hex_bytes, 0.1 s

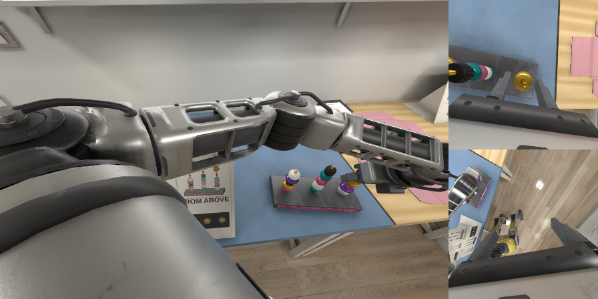R 437 -7 -76, 0 100 0, 72 0 -70, 110. L 386 407 254, 2 91 42, 100 1 -7, 50. Base. Head 44 48. Camera 516, 0 74 67, 100 0 0

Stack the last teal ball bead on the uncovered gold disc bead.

8008008008008008000008907BC7208358007998A7800800800800800
